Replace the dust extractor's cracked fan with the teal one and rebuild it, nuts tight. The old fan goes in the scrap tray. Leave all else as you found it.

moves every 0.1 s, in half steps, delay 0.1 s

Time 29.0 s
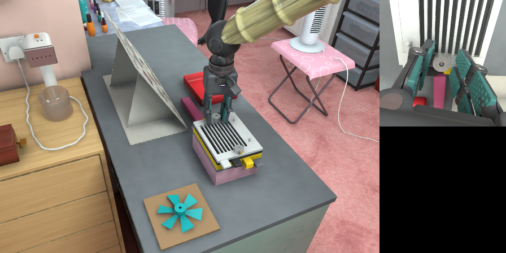C540 R522645434500600500401500485035e602516378

R498500500500618498500e432496432
R500498498500616498500
R502500500500618500500
R500500500500616500500
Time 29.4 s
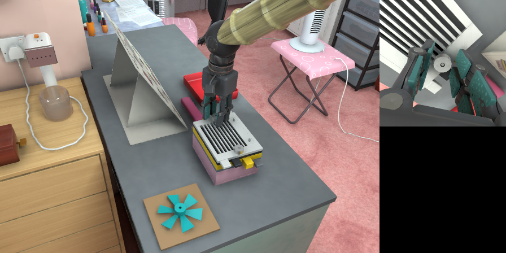C540 R522645434500600499435501576035e588515363

R498500500500576500500
R500500500502530500465
hold
hold
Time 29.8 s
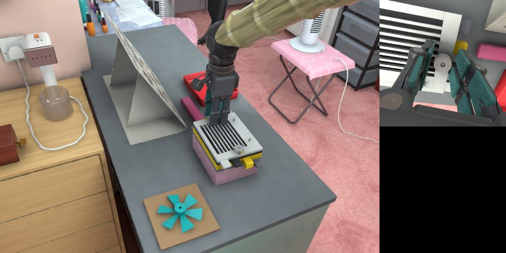C540 R522645434500600500476500597029e578517353

hold
hold
hold
R500500498500450498500e533492535
R500500498500400498500
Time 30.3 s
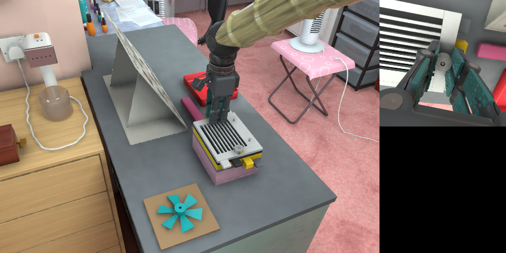C540 R522645434500600501476499597021e578517353

R500500498498380500500
R500500498498380500500
R500500498498380500500
R500500498498380500500
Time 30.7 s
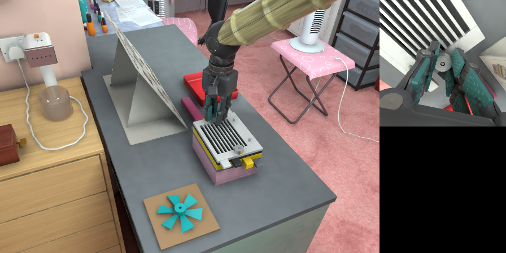C540 R522645434501600501419500559020e591515366

R500500498498382500500e573514579
R500500498498380500500
R500500498498380500500
R500500498498382500500
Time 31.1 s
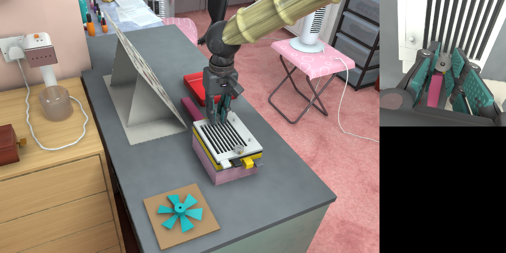C540 R522645434500600501407501463020e605517381

R500500498498382500500e561536576
R500500498498382500500
R500500498498382500500
R500500498498382500500e553550565
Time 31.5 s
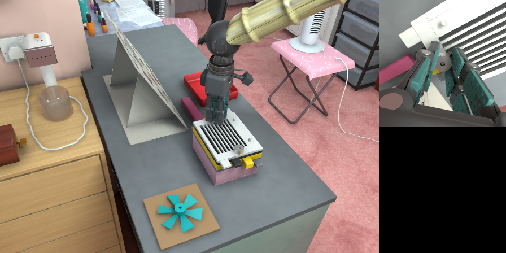C540 R522645434501600501471501404020e617523396

R500500498498382500500
R500500498498382500500
R500500498498384500500e539552552
R500500498498386500500
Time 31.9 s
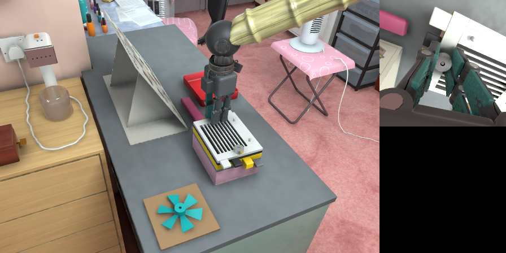C540 R522645434500600500556500417020e627533408

R500500498498386500500
R500500498500388500500e526548539
R500500498500390500500
R501500498500390500500
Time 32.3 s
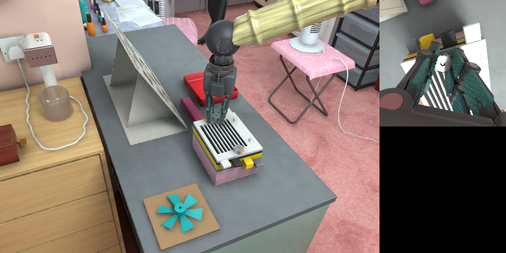C540 R522645434500600500599500488020e633543418

R500500498498392500500e520542530
R500500498500392500500
R500500498500412500515
R500500498500456500500
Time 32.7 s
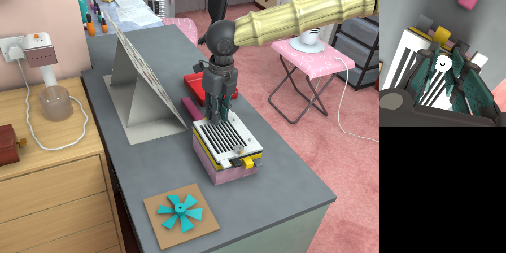C540 R522645434500600500577499564020e637552424

R500502498500488500500
R500500498
R500500498500522500500e502500500
R500498498500564500500
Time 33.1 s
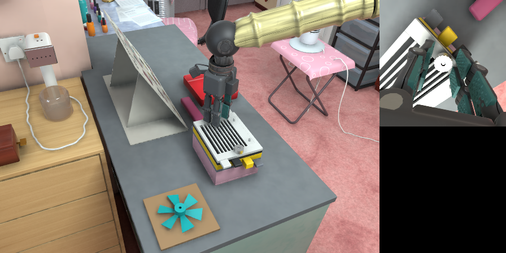C540 R522645434501600500562500578035e637554425

R500498498498594500500
R500496498500606500500e486464477
R500498500500608500500
R500500500500610500500
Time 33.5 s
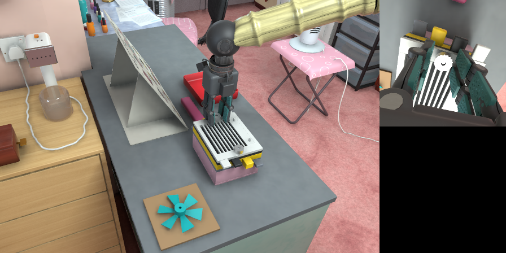C540 R522645434500600500593500538035e636548421

R500498498500612500500
R500498498500612500500e475458465
R500498498500612500500
R500500500500614500500
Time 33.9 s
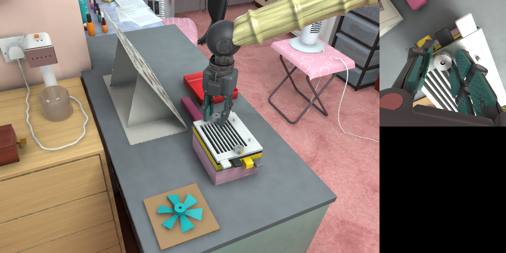C540 R522645433500600500585500447035e631539414

R500500500500618498500e462454454
R498498499500618498500
R498498500500618500500
R500498500500618500500e455458443
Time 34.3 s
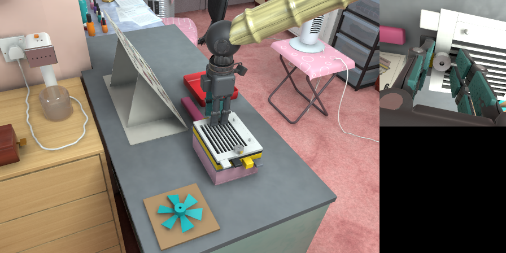C540 R522645434500600500514500401035e623529404

R500498498500618500500
R500500498500620500500
R500500498500618500500
R500498498500618500500e443476436
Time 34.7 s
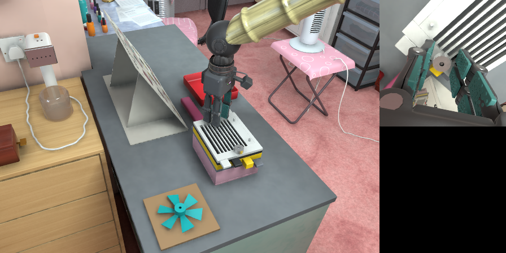C540 R522645434500600500431500427035e612520390

R500498500500616500500
R500500502500616500500
R500500500500618498500
R498500499500618498500
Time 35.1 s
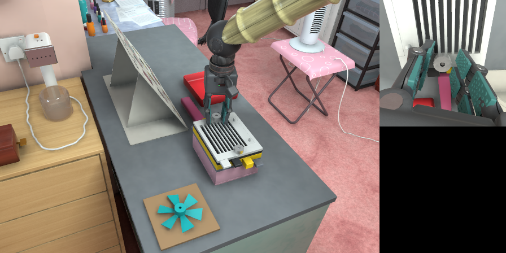C540 R522645434500600500400500508035e600515375

R500500498500618500500e435500433
R500500500500618500500
R502498500500616500500
R500500498500578500500
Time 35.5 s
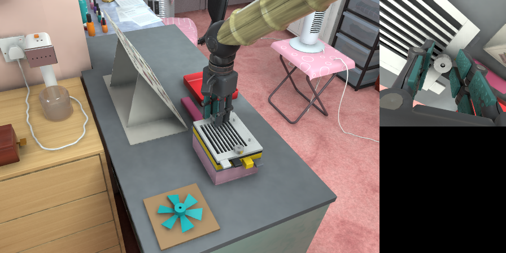C540 R522645434500600500444500583035e585516360

R500500498500530500465
hold
hold
hold
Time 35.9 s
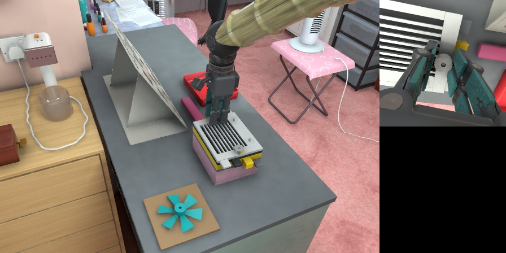C540 R522645434500600500476500597021e579517354

hold
hold
R499500496500450500500
R499502496500400500500e559488558
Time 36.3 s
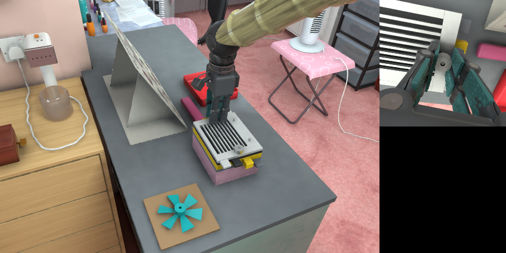C540 R522645434500600500475500597021e579517354

R500502498500382500500
R500502498500380500500
R499502496498380500500e576500578
R499500496498380500500
